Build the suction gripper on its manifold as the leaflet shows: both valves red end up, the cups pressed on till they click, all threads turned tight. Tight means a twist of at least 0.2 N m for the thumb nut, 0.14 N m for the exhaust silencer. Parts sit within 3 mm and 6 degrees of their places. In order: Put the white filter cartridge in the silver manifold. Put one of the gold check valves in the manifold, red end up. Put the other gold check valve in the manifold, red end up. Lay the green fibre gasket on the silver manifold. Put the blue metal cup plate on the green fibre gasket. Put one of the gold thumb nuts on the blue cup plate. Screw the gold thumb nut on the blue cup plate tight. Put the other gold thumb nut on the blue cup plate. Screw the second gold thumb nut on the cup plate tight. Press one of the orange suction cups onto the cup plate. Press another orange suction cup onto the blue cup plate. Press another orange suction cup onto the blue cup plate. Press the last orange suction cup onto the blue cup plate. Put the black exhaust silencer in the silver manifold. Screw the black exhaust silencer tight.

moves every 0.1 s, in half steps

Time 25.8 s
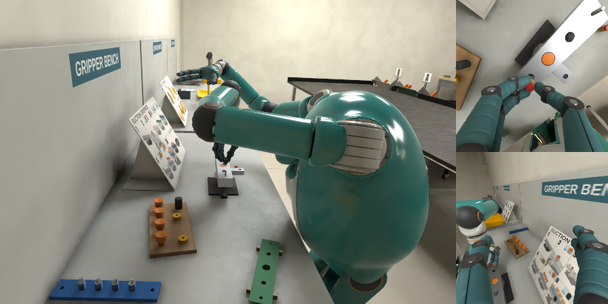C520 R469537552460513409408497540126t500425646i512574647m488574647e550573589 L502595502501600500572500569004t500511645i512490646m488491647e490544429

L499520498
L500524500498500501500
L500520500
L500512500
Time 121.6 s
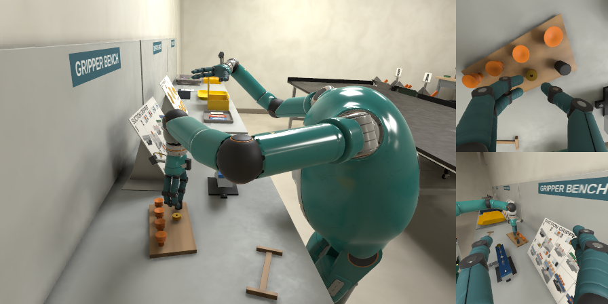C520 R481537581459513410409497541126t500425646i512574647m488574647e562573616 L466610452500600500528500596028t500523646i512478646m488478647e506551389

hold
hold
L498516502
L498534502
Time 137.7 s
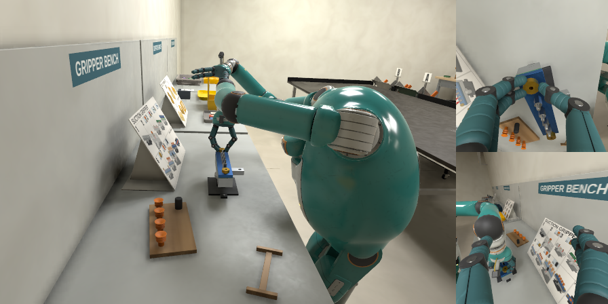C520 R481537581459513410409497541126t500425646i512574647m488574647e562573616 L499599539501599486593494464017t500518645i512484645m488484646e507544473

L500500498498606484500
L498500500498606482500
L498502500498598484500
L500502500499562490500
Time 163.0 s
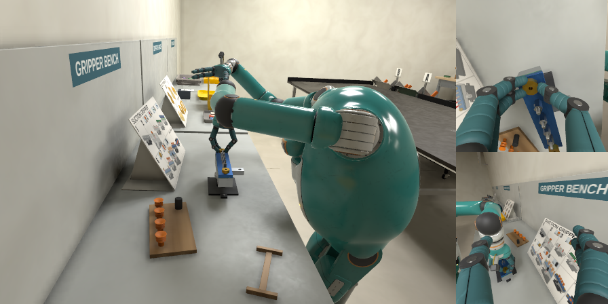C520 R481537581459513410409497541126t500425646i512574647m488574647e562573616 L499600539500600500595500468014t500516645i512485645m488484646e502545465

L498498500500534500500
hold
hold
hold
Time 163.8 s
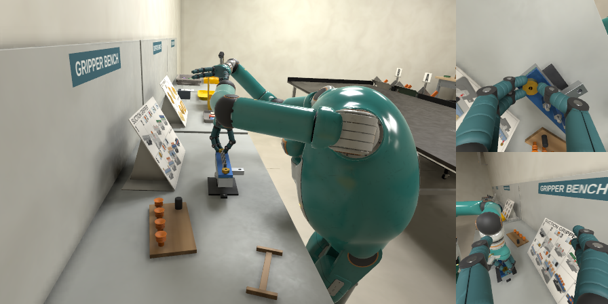C520 R481537581459513410409497541126t500425646i512574647m488574647e562573616 L499600539500600500576500434014t500516645i512485645m488485646e502545464

L498498502500550500500
L498498502500548498500e500506502
L498498502498550498500
L498498502498548500500
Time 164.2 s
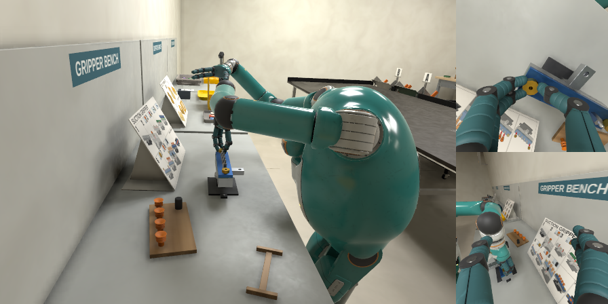C520 R481537581459513410409497541126t500425646i512574647m488574647e562574616 L499600538501600499547499412014t500516645i512485645m488485646e502546464

L498498502500530500500
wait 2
Lt500477489i500516494m500516493
L500496502t500492497i500506498m500506498
Lt500501500i500499500m500499500
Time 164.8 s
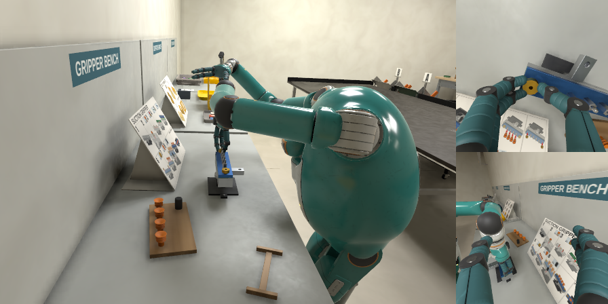C520 R481537581459513410409497541126t500425646i512574647m488574647e562573616 L498600538501600499536499407015t500517645i512484646m488485646e502546464

L500494502t500502500i500498500m500498500
Lt500503500i500497500m500497500
Lt500503500i500497500m500496500
hold
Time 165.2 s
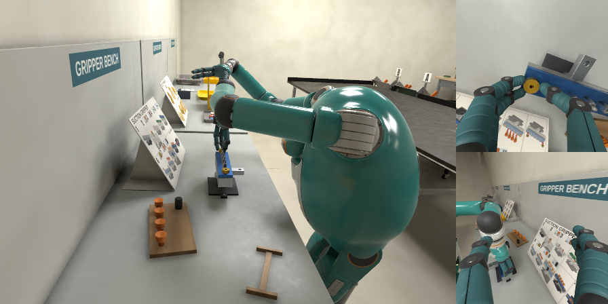C520 R481537581459513410409497541126t500425646i512574647m488574647e562573616 L498599539500600500536500407022t500521645i512481646m488482646e502545464

hold
L496478496502500502500t500502500i500497500m500497500
L488456485505498506500t500505500i500494500m500494500
L465458458518490516500t500505500m500494500
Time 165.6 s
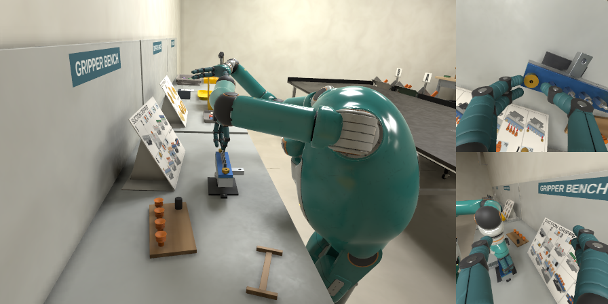C520 R481537581459513410409497541126t500425646i512574647m488574647e562574616 L497594537498600501536502407029t500524645i512478646m488478646e501543462

L441476428531484527500t500504500i500495500
L431486409538478534500
L431488407539476538500e482516347
L439492406537474538500t500501500e498524355
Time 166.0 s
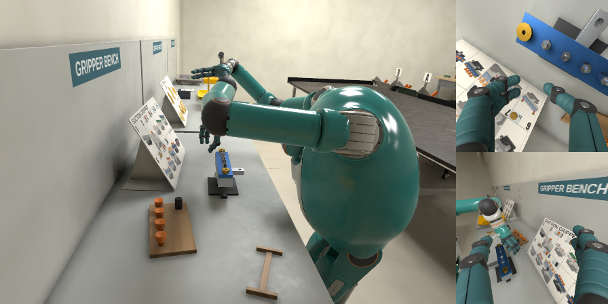C520 R481537581459513410409497541126t500425646i512574647m488574647e562573616 L483590520472593524545535418037t500527645i512473646m488474646e495543432

L449500403534470534500
L460510396529468529500
L469514391523468524500
L479520390516468512500
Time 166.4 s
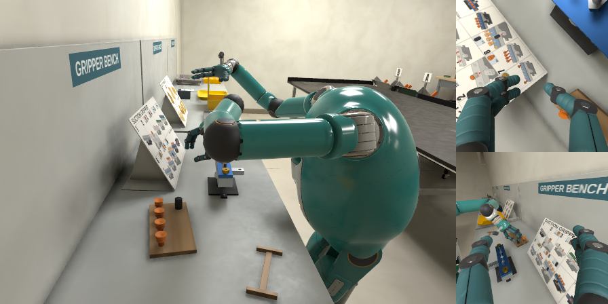C520 R481537581459513410409497541126t500425646i512574647m488574647e562573616 L473591498446577533551562440038t500528645i512473646m488474646e499549404

L487524391512466503500
L492528392505464491500
L494528392500464482500
L492528392497466474500
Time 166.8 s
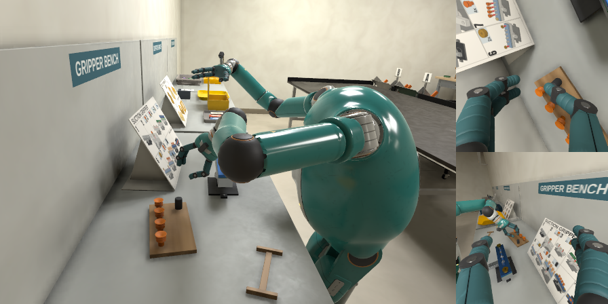C520 R481537581459513410409497541126t500425646i512574647m488574647e562573616 L471596474442578523567562459038t500528645i512473646m488474646e508550387

L489526390494466468500
L483524389494466464500
L479522390493466460500
L475518390493468457500
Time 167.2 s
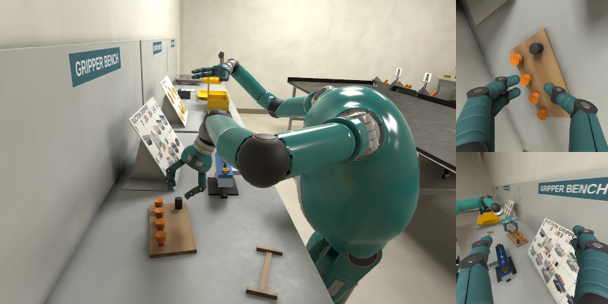C520 R481537581459513410409497541126t500425646i512574647m488574647e562573616 L468602450460592507589540477038t500528645i512473646m488474646e516546376

L472514393495472454500
L468512399497476458500
L470510411498480462500
L476508428499486472500
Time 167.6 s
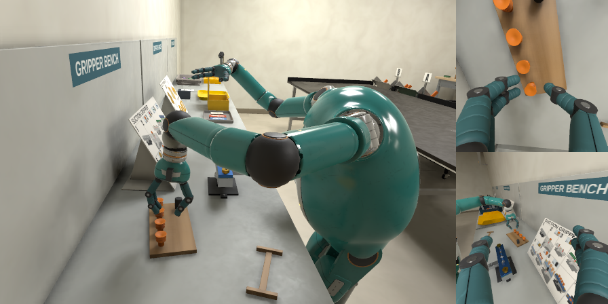C520 R481537581459513410409497542126t500425646i512574647m488574647e562573616 L462605428491600500599509493038t500528645i512473646m488474646e519545373

L482504448500492480500
L491502471499496490500
hold
hold
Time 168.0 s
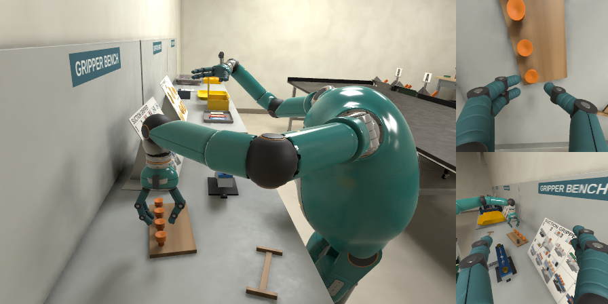C520 R481537581459513410409497541126t500425646i512574647m488574647e562573616 L460606421500600500600500497038t500528645i512473646m488474646e518545374

hold
L498516500
L498534500
L500546500
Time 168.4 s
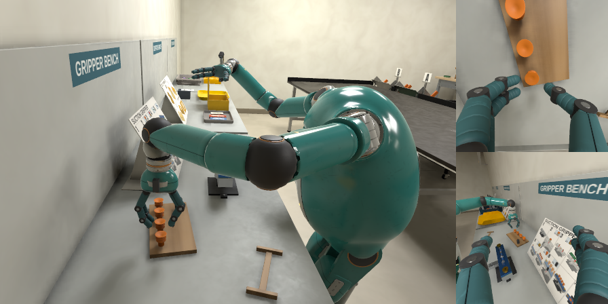C520 R481537581459513410409497541126t500425646i512574647m488574647e562573616 L460609421500600500600500497038t500528645i512473646m488474646e518547374

L500546500
L502540500
L502530500
L500516500
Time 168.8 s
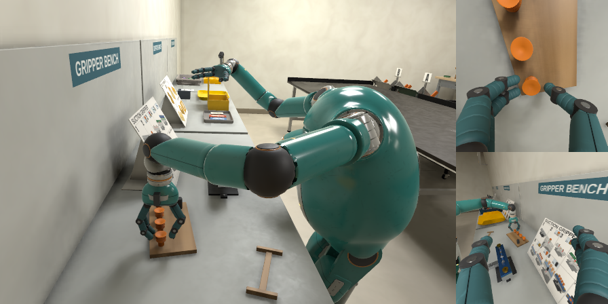C520 R481537581459513410409497541126t500425646i512574647m488574647e562573616 L460618421500600500600500497038t500528645i512473646m488474646e518550374

hold
hold
hold
Lt500495500i500504500m500504500
hold
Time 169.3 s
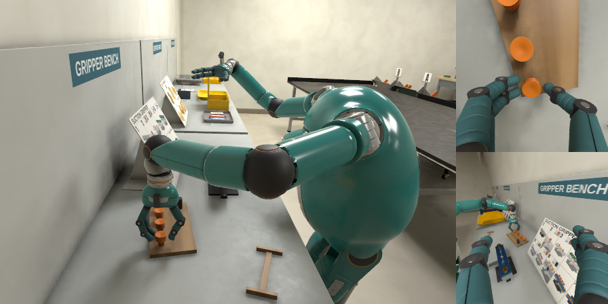C520 R481537581459513410409497541126t500425646i512574647m488574647e562573616 L460618421500600500600500497034t500526645i512474646m488475646e518551374

Lt500495500i500504500
Lt500495500i500504500m500504500
Lt500495500i500504500m500504500
Lt500495500i500504500
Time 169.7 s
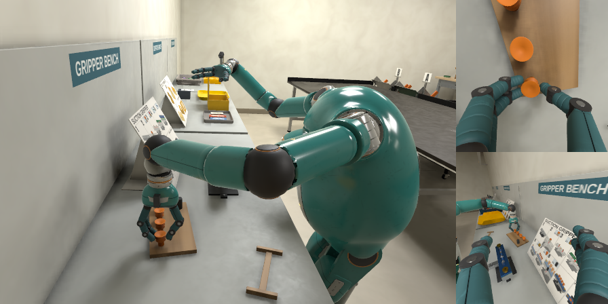C520 R481537581459513410409497541126t500425646i512574647m488574647e562573616 L460618421500600500600500497024t500520645i512479646m488479646e518551374

Lt500495500i500504500m500504500
Lt500501500i500504500m500499500
Lt500499499i500499500m500499500
Lt500495498i500502499m500502499
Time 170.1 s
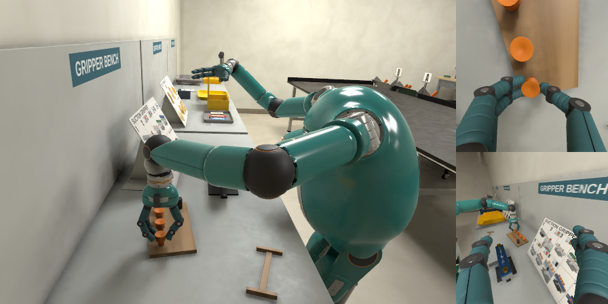C520 R481537581459513410409497541126t500425646i512574647m488574647e562573616 L460618421500600500600500497023t500520646i512480646m488479646e518551374

Lt500490497i500504499m500506499
Lt500494498i500504499m500504499
Lt500494499i500505499m500505499
Lt500495498m500506498
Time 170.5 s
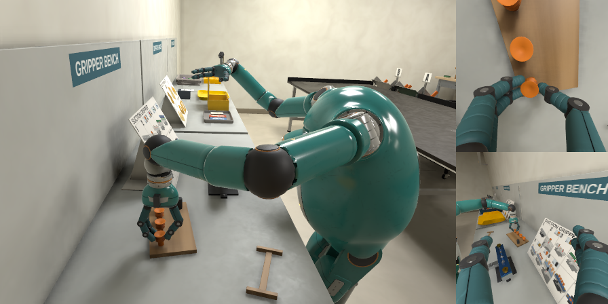C520 R481537581459513410409497541126t500425646i512574647m488574647e562573616 L460618421500600500600500497020t500517645i512481646m488480646e518551374

Lt500494498
Li500505499
Lm500505499
L500488500
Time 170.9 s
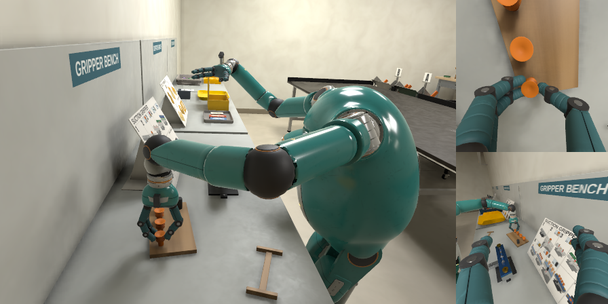C520 R481537581459513410409497541126t500425646i512574647m488574647e562573616 L460618421500600500600500497019t500517645i512482646m488481646e518551374

L500466504
L510444521499500510500t500493498i500505498m500505499
L528436547499500530500
L540436566501498542500
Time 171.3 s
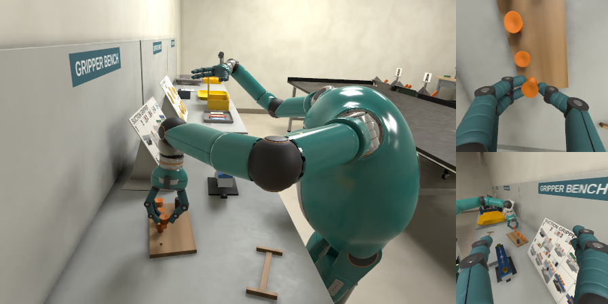C520 R481537581459513410409497541126t500425646i512574647m488574647e562573616 L464606428485599499599515497018t500516645i512482646m488481646e520546372

L545438577505498546500
L546444583509498541500m500506498e506476497
L546450587512498535500
L546454589515498524500
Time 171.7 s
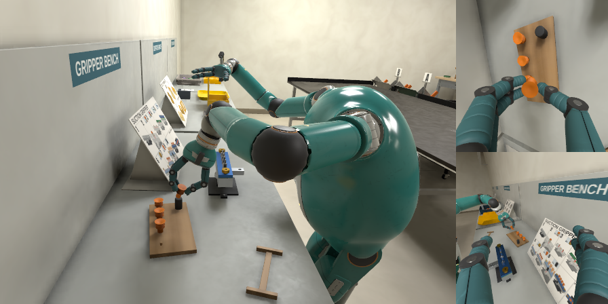C520 R481537581459513410409497541126t500425646i512574647m488574647e562573616 L473594446457590505590543501017t500516645i512482646m488481646e521541371

L548458589516500512500
L547460591514500500500
L545462592513500488500t500493497i500505498
L545468593508500479500
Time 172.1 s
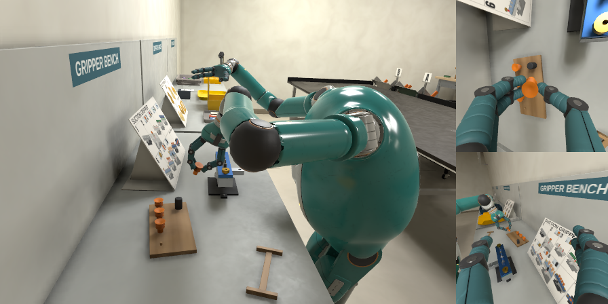C520 R481537581459513410409497541126t500425646i512574647m488574647e562573616 L483586466459590514591541506017t500516645i512483646m488482646e512542381

L545472595503500473500i500506498m500506498
L545478597498498468500e444486607
L547484597492498463500
L545490593488498463500t500492497m500507498
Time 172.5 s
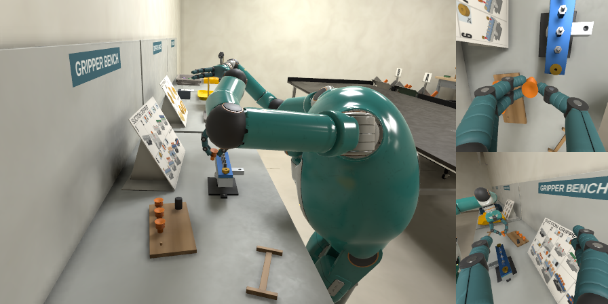C520 R481537581459513410409497541126t500425646i512574647m488574647e562574616 L494582487483598510598517506017t500516645i512483646m488482646e500539404

L540496586484498470500
L534504571485498476500
L526508555488498483500e495492575
L516506534493500491500e499486546
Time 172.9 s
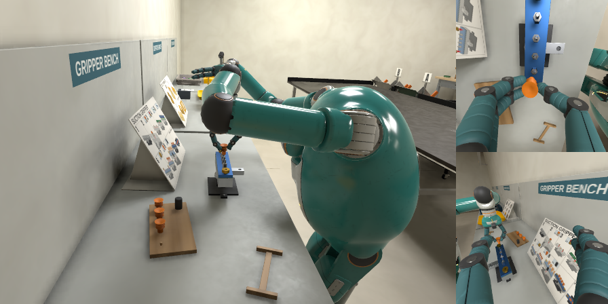C520 R481537581459513410409497541126t500425646i512574647m488574647e562573616 L501582501499600500600501506017t500516645i512483646m488482646e495538426

L508502515498500496500e500490518
hold
hold
hold
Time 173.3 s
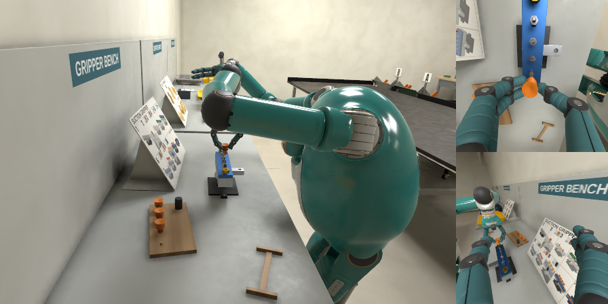C520 R481537581459513410409497541126t500425646i512574647m488574647e562574616 L501583501500600500600500506016t500516645i512483646m488482646e495537429

hold
L500508500498500502500
L502514500497500506500
L502518500497500506500
L502520500496500504500
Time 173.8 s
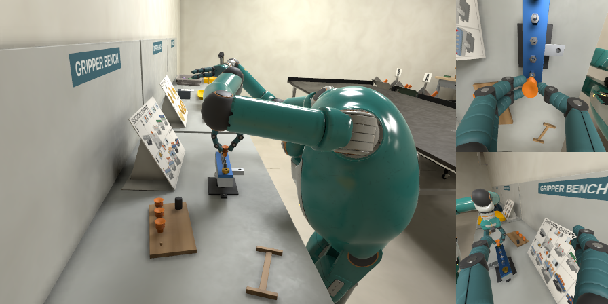C520 R481537581459513410409497541126t500425646i512574647m488574647e562574616 L502585501497600498600503506016t500516645i512483646m488482646e495537429

L502522500
L500520500
L500518500
L500516500
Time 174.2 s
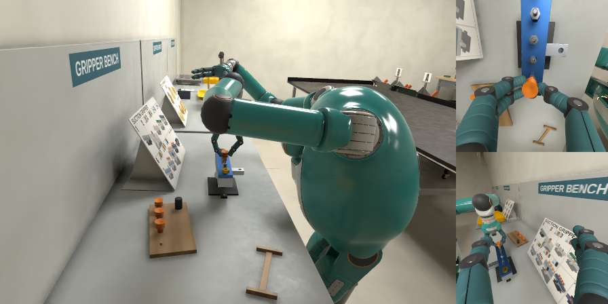C520 R481537581459513410409497541126t500425646i512574647m488574647e562574616 L502589501496600497600504506016t500516645i512483646m488482646e495540430

L500512500
L500512500
hold
hold
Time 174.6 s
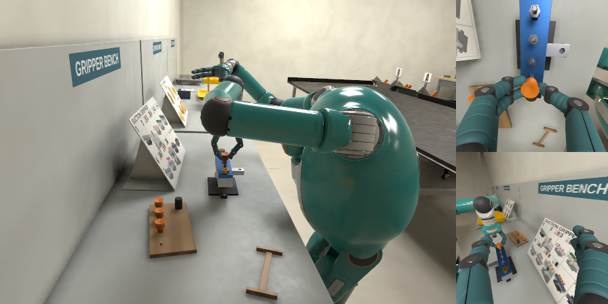C520 R481537581459513410409497541126t500425646i512574647m488574647e562574616 L502591501496600497600504506018t500517645i512483646m488481646e495541430

hold
L500504500t500488496i500509498m500510497
L500506500t500478490i500516494m500518493
L500512498t500471485i500522491m500524490
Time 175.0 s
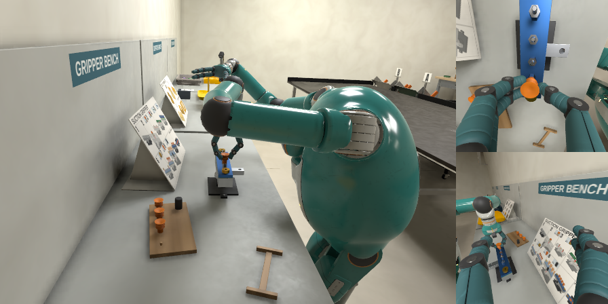C520 R481537581459513410409497541126t500425646i512574647m488574647e562573616 L502592501496600497600504506018t500517645i512483646m488481646e495541430

L500516498t500470484i500522490m500525489
L500520498
L500524498
L498526498t500471484m500523491
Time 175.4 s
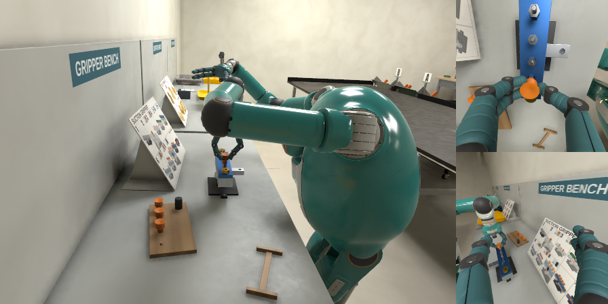C520 R481537581459513410409497541126t500425646i512574647m488574647e562574616 L502592502496600497600505506017t500516644i512483645m488481645e495541429

L498526498
L498526498
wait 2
L498512498
L498502500
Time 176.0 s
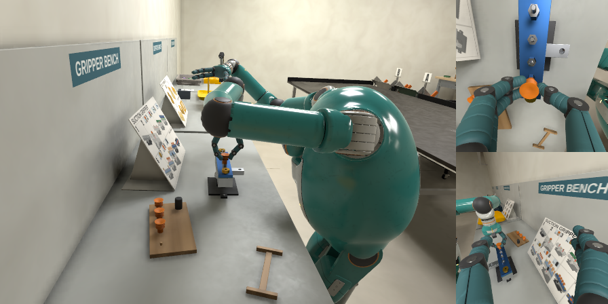C520 R481537581459513410409497541126t500425646i512574647m488574647e562574616 L502592502496600497600504506017t500515644i512483645m488481646e495541430

L498498500
L500496500
hold
hold
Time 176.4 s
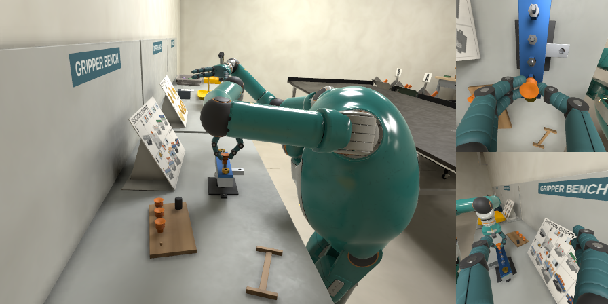C520 R481537581459513410409497541126t500425646i512574647m488574647e562574616 L502592502496600497600504506017t500516644i512483645m488481646e495541430

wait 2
L498496500t500477489i500517494m500519493
L498494500t500492497i500506498m500507498
Lt500501500i500499500m500499500
L500494500t500502500i500498500m500498500
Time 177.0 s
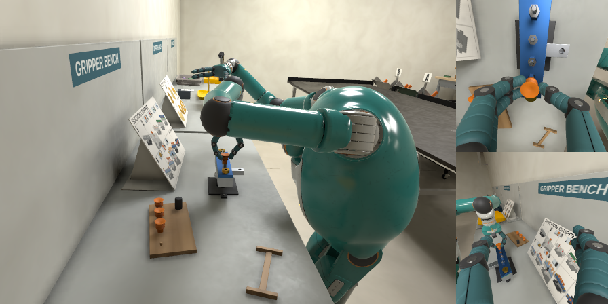C520 R481537581459513410409497541126t500425646i512574647m488574647e562573616 L502592502496600497600504506021t500518645i512481646m488479646e495541430

Lt500502500i500497500m500497500
Lt500502499i500496500m500496500
Lt500502499
hold
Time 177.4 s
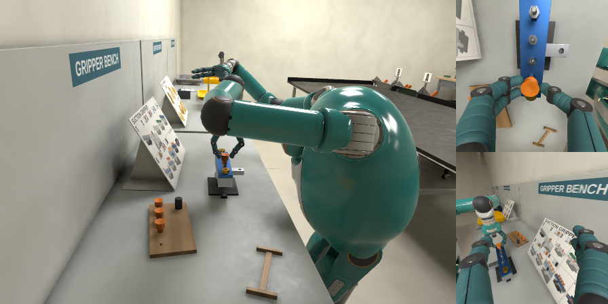C520 R481537581459513410409497541126t500425646i512574647m488574647e562573616 L502591502496600497600504506028t500521644i512477646m488475647e495541430

Lt500503500m500501500
Lt500504501m500501500
Li500499501
L500502500
Lm500499500
Lt500501500
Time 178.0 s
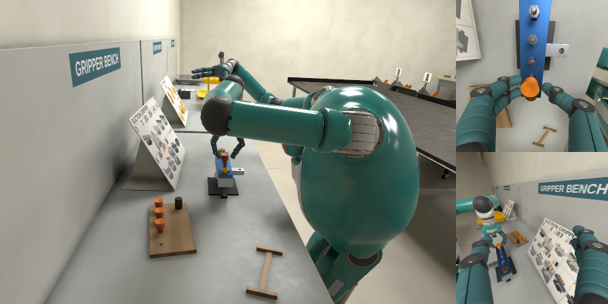C520 R481537581459513410409497541126t500425646i512574647m488574647e562574616 L502591501496600497600504506032t500525645i512476647m488475647e495541430

hold
hold
L497476494t500503500i500497500m500498500
L490458483502500504500
L468476453512500513500m500498500
